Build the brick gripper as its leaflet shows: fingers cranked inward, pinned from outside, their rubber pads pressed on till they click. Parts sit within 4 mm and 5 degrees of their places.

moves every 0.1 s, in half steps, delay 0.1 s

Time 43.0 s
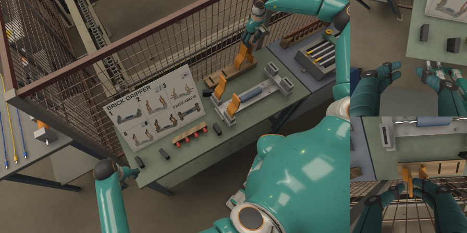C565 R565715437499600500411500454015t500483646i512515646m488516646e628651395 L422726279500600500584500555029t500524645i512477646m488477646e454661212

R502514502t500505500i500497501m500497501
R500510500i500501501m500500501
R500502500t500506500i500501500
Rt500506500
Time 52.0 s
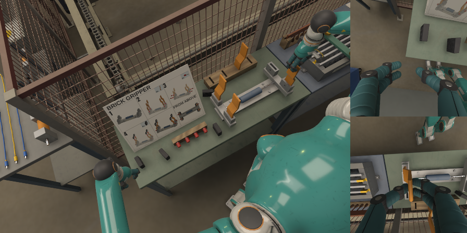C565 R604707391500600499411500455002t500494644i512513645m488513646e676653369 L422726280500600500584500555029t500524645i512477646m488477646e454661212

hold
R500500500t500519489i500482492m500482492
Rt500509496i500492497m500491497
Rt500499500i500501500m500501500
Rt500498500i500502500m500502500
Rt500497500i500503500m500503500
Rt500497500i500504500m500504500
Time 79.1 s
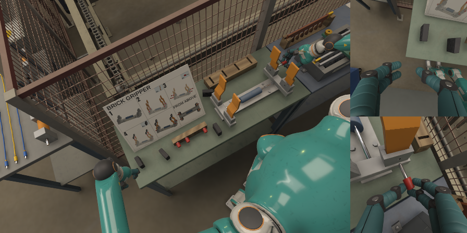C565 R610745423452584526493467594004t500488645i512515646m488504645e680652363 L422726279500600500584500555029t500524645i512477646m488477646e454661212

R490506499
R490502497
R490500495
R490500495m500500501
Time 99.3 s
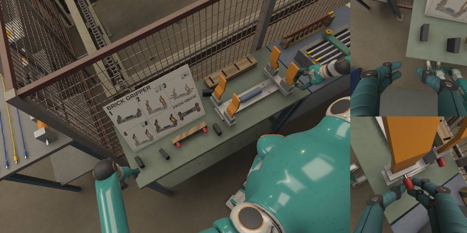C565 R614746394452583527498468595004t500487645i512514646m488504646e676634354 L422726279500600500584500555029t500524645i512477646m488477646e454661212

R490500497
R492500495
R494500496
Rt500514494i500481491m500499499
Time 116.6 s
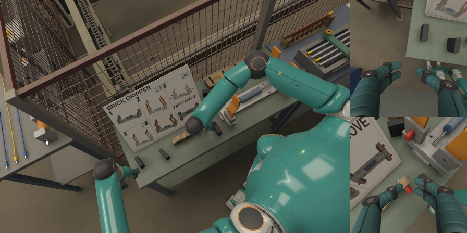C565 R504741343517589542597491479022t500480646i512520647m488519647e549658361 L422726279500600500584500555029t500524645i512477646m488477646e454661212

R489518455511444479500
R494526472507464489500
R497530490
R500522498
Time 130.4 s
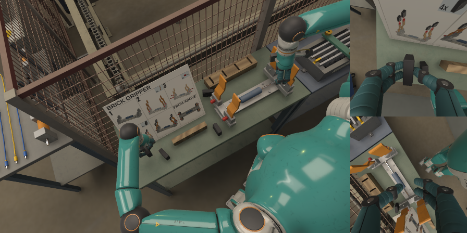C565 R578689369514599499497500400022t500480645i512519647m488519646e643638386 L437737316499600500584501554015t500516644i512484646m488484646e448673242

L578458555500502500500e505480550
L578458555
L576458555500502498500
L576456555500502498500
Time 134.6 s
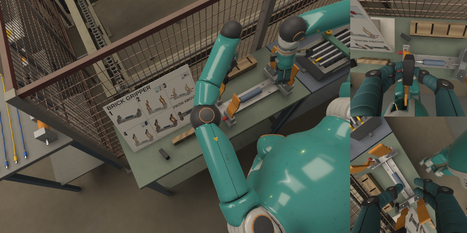C565 R578688369514599499497500400022t500480645i512519647m488519646e643638386 L526699382495600499588505546015t500516644i512484646m488484646e503653314

L496508498500500498500
L494510498500500496500
L494510496502500496500
L494510496
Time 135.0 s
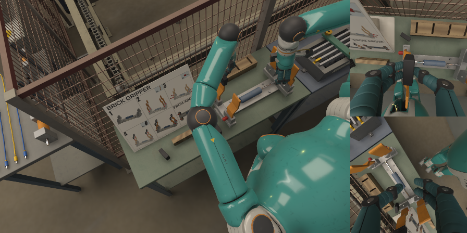C565 R578689369513599499497500400022t500480645i512519647m488519646e643638386 L525701382497600500588502547015t500516644i512484646m488484646e499655312

L496508498
L496510500
L498510500500500498500
L498512500
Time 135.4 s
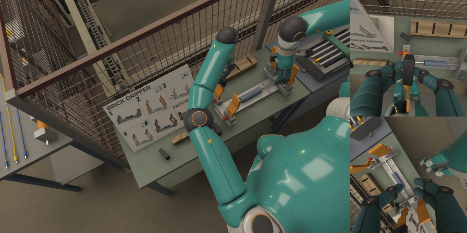C565 R578688369513599499497500400022t500480645i512519647m488519646e643638386 L524703381498600501588502547015t500516644i512484646m488484646e498656312

L498512500
L498510500
L500510500
L498514500
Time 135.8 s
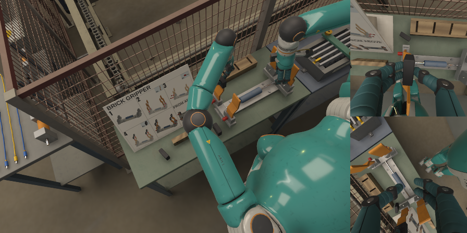C565 R578688368513599499497500400022t500480645i512519647m488519646e643638386 L524705381499600501588501547015t500516644i512484646m488484646e497657312

L498518500t500476489
L498522500
L498526500
L498528500t500475487i500520491m500520492
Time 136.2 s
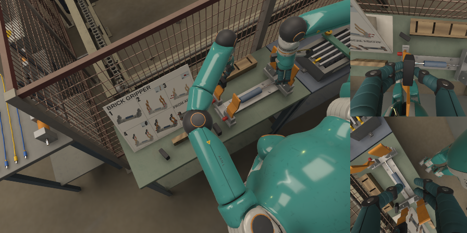C565 R578689368514599499497500400022t500480645i512519647m488519646e643638386 L524706381499600501588500547015t500517644i512484646m488484646e497657312

R498500502 L498500500
L496500500
hold
hold
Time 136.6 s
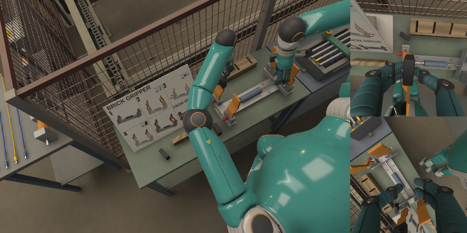C565 R578689369514599499497500400022t500480645i512519647m488519646e643638386 L524705381499600501588501547015t500517644i512484646m488484646e497657312

hold
hold
L502500500
L504498502
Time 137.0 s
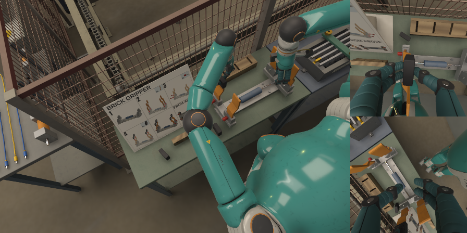C565 R578688368513599499497500400022t500480645i512519647m488519646e643638386 L524705381499600501588501547015t500517644i512484646m488484646e497657312

hold
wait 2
Lt500487495i500511496m500511496
Lt500501500i500501500m500501500
Lt500502500i500499500m500499500
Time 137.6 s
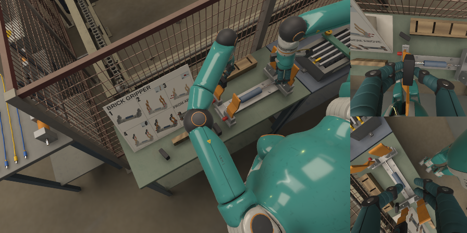C565 R578688369513599499497500400022t500480645i512519647m488519646e643638386 L524705382499600501588501547016t500517645i512484646m488484646e498657312

R500502500 Lt500502500i500497500m500497500
Lt500502500i500496500m500496500
Lt500504500i500494500m500494500
L500500500t500505500
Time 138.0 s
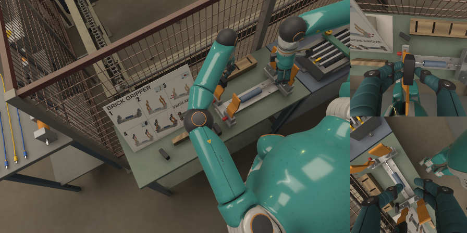C565 R578689369513599499497500400022t500480645i512519647m488519646e643638386 L524705382499600501588501547022t500520645i512481646m488481646e498657312

Lt500505500i500496500m500496500
Lt500503500
Lt500501500
hold
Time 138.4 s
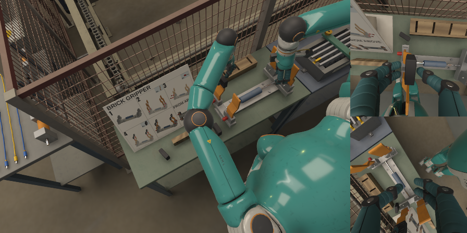C565 R578689369514599499497500400022t500480645i512519647m488519646e643638386 L524705382499600501588501547033t500526645i512476646m488476646e498657312

hold
L502478500
L500456496
L482442477500498500500
R496500502t500495501i500505500m500505501 L461442455500494500500t500498500i500501500m500501500
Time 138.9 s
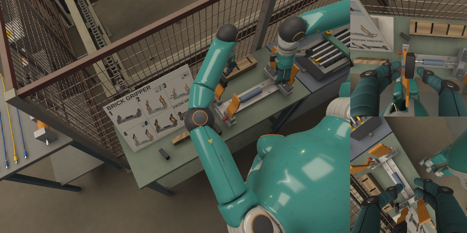C565 R578689369513599499497500400022t500480645i512519647m488519646e643638386 L524699381499600501588501547033t500526645i512476646m488476646e499654312

R478500507 L444458438500490500500t500496499i500503499m500503499
R457498517498500500500t500496500i500504500m500504500 L435484428500490500500t500498500i500501500m500501500e414484440
R432498529498500502500 L433516428498490500500t500495499i500504499m500504499e415492434
R414498536498500504500 L435540434498490498500t500501501i500499501m500499501e421508435
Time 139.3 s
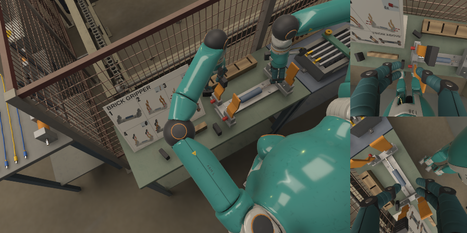C565 R569688372513599498497499400030t500476645i512523647m488523647e635637388 L510693365498600501584501554028t500523645i512478646m488478646e479648298

R407498540498500504500 L440556436498490498500
R403496541498500504500 L442560438500490500500m500499501
R403496541 L442560438500490500500
R405496541500500504500 L442560438498492498500
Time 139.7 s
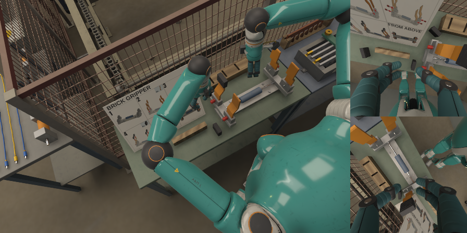C565 R547687381511599496497497400031t500475645i512523647m488523647e616637391 L497706351499600501580500560030t500524646i512477647m488477647e464655284

R405498541498500506500e415500494 L442560438498492498500
R403498543 L442560438500490500500
R403498541500500504500 L444556440500490500500
R404508539498500504500 L446554444498492498500
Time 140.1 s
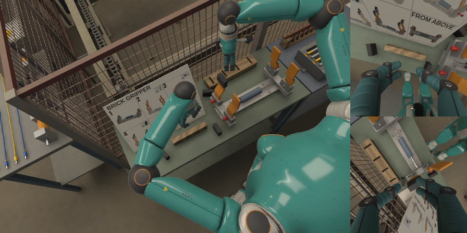C565 R528687388509599495497495400031t500475645i512523647m488523647e601638389 L486717338499600501576500565030t500524646i512477647m488477647e456660272

R414530536498502506500 L459542457498494500500
R428556533500502506500 L474528470500496500500
R453582523500500506500 L487514487
R479598511498500506500 L496504496
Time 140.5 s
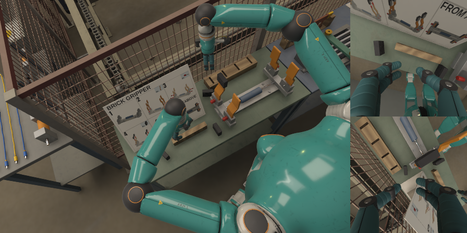C565 R510698396505600493496493400031t500475645i512523647m488523647e581647386 L478726329500600500573500568030t500524646i512477647m488477647e451665259

R494604504498500506500
R500606502498500504500
R500606500498500504500
R500604500498500504500
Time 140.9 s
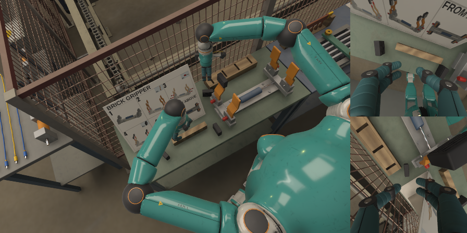C565 R509721396502600491497491400031t500475645i512523647m488523647e582658390 L478725329500600500573500568030t500524646i512477647m488477647e451665260

R502598500498500504500
R502592500
R500570500
R500550502
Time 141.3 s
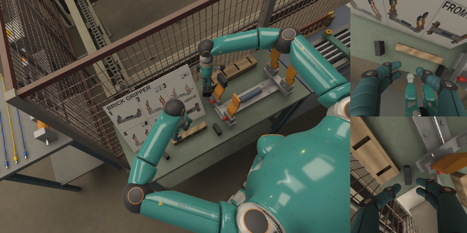C565 R509739396500599490497490401031t500475645i512523647m488523647e582666391 L478725330500600500573500568030t500524646i512477647m488477647e451665260

R500524500
hold
R500498500500500502500
hold
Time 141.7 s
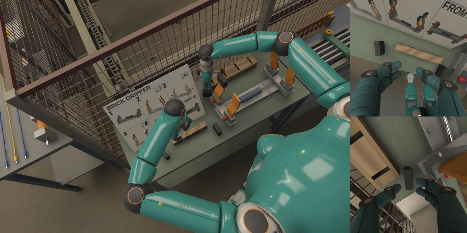C565 R509744396500599490497490401031t500475645i512523647m488523647e582670392 L478725330500600500573500568030t500524646i512477647m488477647e451665260

hold
hold
R498520498
R496538496
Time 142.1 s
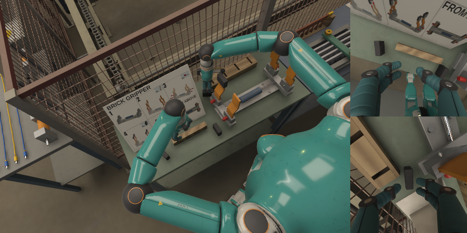C565 R509744396499599490497490401031t500475645i512523647m488523647e582670392 L478725330500600500573500568030t500524646i512477647m488477647e451665260

R496544496
R496538496500500500500t500504500i500495500m500496500
R498524496i500494500m500495500
R500512498t500504500
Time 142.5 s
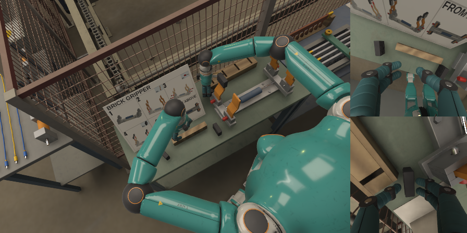C565 R508753395500599489497489401025t500478645i512520647m488521647e580675391 L478725330500600500573500568030t500524646i512477647m488477647e451665260

Rt500504500i500495500m500495500
Rt500504500i500494500m500495500
Rt500504500i500499500m500495500
Rt500504499i500496499m500497499
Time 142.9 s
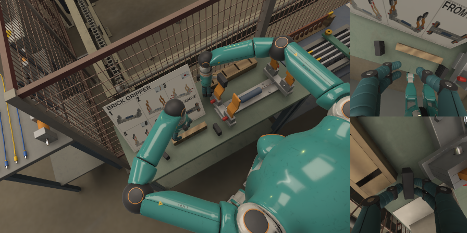C565 R508754395500599489497489401019t500481646i512517647m488517647e580675391 L478725330500600500573500568030t500524646i512477647m488477647e451665260

R500500502t500514494i500488495m500489496
Rt500523488i500480491m500482492
Rt500526487i500478490m500480491
Rt500526487m500480491
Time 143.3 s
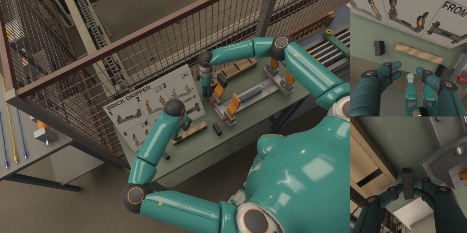C565 R508754395500599489497489401015t500483644i512515646m488516646e580675391 L478725330500600500573500568030t500524646i512477647m488477647e451665260

R500496500
R500478500
R502458502500502500500t500525488
R517438509500516500500
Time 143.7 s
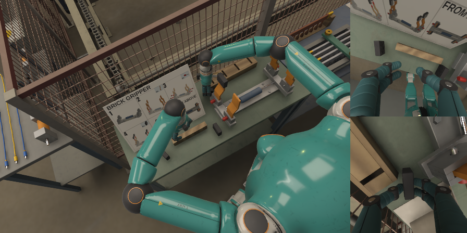C565 R508749396499599490496490401015t500483644i512515646m488515646e581673391 L478725330500600500573500568030t500524646i512477647m488477647e451665260

R533428518500532500500e543448515
R552430531500546500500e561444518
R567438538498558498500
R571442541498564498500
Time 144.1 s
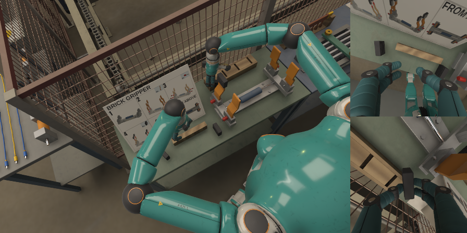C565 R519734402496599491464490407015t500483644i512515646m488515646e594662395 L478725329500600500573500568030t500524646i512477647m488477647e451665260

R569440541498566500500
R571440539500564500500
R573440537500564498500
R574440533498562500500
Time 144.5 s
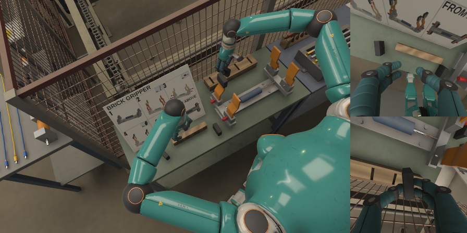C565 R534721411492599494424490436015t500483644i512515646m488515646e612653396 L478725330500600500573500568030t500524646i512477647m488477647e451665260

R576442527498556500500
R579442519500534498500
R581442511
R582444504
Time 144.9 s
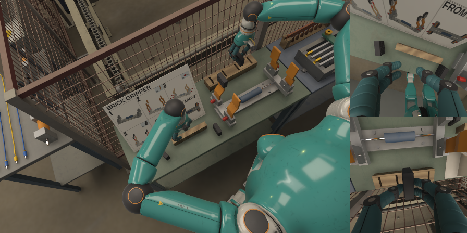C565 R549710415491599496409490459015t500483644i512515646m488515646e625648395 L478725330500600500573500568030t500524646i512477647m488477647e451665260

R584444500498500500500
R584444498
R584446496
R584446496
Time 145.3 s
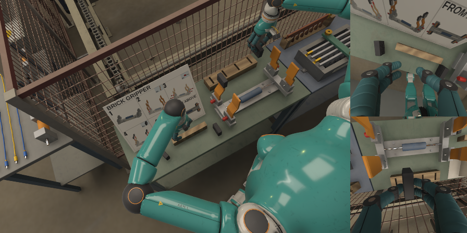C565 R568698415490599496409489459015t500483644i512515646m488515646e641645390 L478725330500600500573500568030t500524646i512477647m488477647e451665260

R582446496
R572460497
R560474498
R534502500
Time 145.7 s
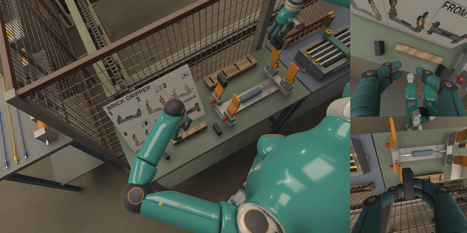C565 R587687415490599496409489459015t500483644i512515646m488515646e657646382 L478725329500600500573500568030t500524646i512477647m488477647e451665259

R512524499
R502522500
hold
hold
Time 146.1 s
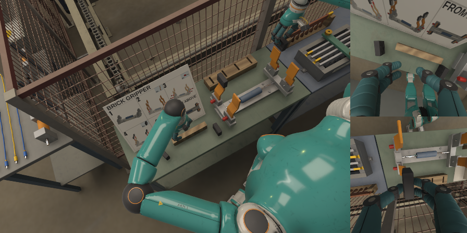C565 R588691415491599495409490459015t500483644i512515646m488515646e659646382 L478725330500600500573500568030t500524646i512477647m488477647e451665260

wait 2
R498502502502498498500
R496506502
R496510500504498496500
R498510502504496496500
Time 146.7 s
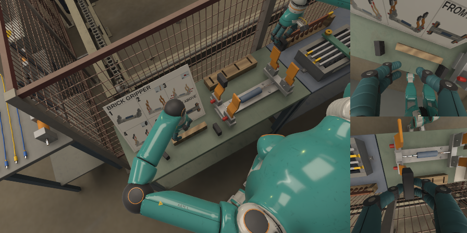C565 R588692415492600496410491458015t500483644i512515646m488515646e658646382 L478725330500600500573500568030t500524646i512477647m488477647e451665260

R498510502
R498512502502498498500
R498512500
R498510500502498498500
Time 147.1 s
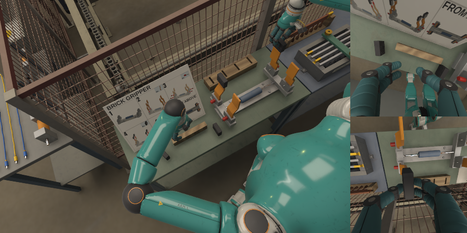C565 R587694415494600498411494456015t500483644i512515646m488515646e657647383 L478725330500600500573500568030t500524646i512477647m488477647e451665260

R500510500
R500512500
R502512502
R504510502500500502500
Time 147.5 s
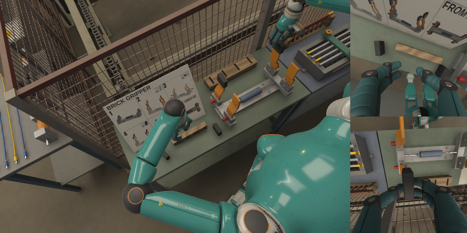C565 R587696415495600499411495455015t500483644i512515646m488516646e657647383 L478725329500600500573500568030t500524646i512477647m488477647e451665260

R506510502498500502500
R506510504498502502500
R506508504
R506508504500500502500
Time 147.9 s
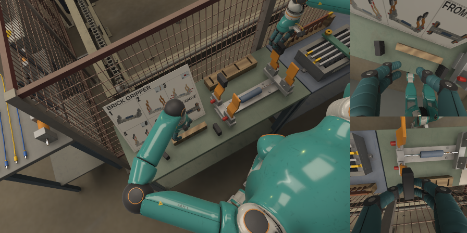C565 R588699416493600498411493456015t500483645i512515646m488516646e659648382 L478725330500600500573500568030t500524646i512477647m488477647e451665260

R506510504498500504500
R506512504
R506512504
R504510504500500502500
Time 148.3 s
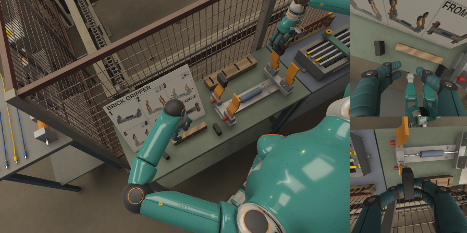C565 R589701416491600497411491456015t500483645i512515646m488516646e660648382 L478725329500600500573500568030t500524646i512477647m488477647e451665260

R502510502
R502512502
R502512502
R502512502
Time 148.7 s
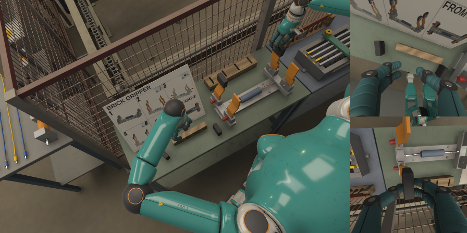C565 R589703417490599497411490456015t500483645i512515646m488516646e661649381 L478725329500600500573500568030t500524646i512477647m488477647e451665260

R502514502
R502514502
R504516502
R504522502
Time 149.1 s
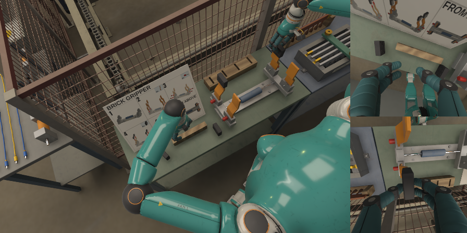C565 R589704416490599497411490456015t500483645i512515646m488516646e661649381 L478725329500600500573500568030t500524646i512477647m488477647e451664260

R502526502t500524488i500478491m500479491
R504528502
R502502504 L500500504
R504500504
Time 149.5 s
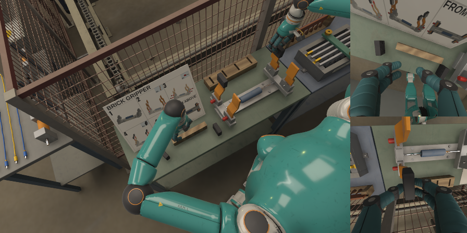C565 R589705416490599497411489456015t500484644i512516646m488516646e661649381 L478726329500600500573500568030t500524646i512477647m488477647e451665260

hold
hold
hold
hold
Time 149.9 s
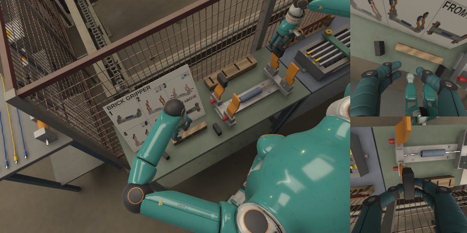C565 R589704417490599497411490456016t500483644i512516646m488516646e661649381 L478726329500600500573500568030t500524646i512477647m488477647e451665260

R500500500
R498498498
hold
hold
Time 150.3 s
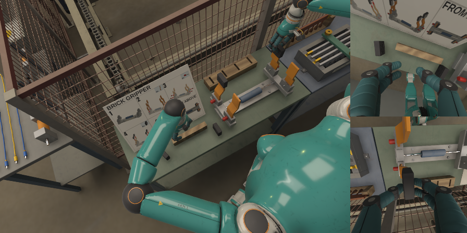C565 R589704416490599497411490456016t500483644i512516646m488516646e661649381 L478726330500600500573500568030t500524646i512477647m488477647e451665260

Rt500525488m500480492
hold
Rt500520491i500484494m500484494
Rt500507497i500494498m500495498
Rt500499500i500501500m500501500
Rt500498500i500502500m500502500
Rt500497500i500503500m500503500
Rt500496500i500504500m500504500
Rt500494500i500507500m500506500
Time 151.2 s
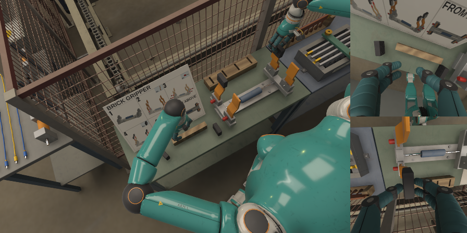C565 R589704416490599497411490456022t500480645i512519647m488519646e661649382 L478725330500600500573500568030t500524646i512477647m488477647e451665260

Rt500496501i500505500
Rm500503500
hold
Rt500499500
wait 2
R496480498 L485510491m500499500
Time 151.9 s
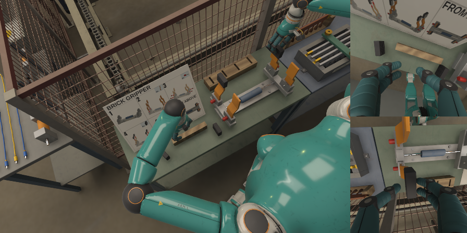C565 R589704416490599497411490456033t500474646i512524647m488524647e661649382 L478726330500600500573500568030t500524646i512477647m488477647e451665260

R490462497500496500500 L469520482
R484460495498480498500 L450528471
R482468497496462496500t500501500i500499500m500499500 L435536462
R482480499496448496500t500504499i500496499m500497499 L427542459
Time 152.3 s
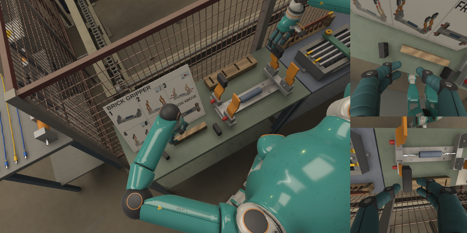C565 R587697416492600495416490447033t500474646i512524647m488524647e657648384 L470730325500600500573500568030t500524646i512477647m488477647e449667251

R486488499496438496500t500501500i500499500m500499500 L427544459
R488492499496432494500t500501500 L433544460
R486494497496432494500 L444542468
R486494497496434494500e463492513 L467540482
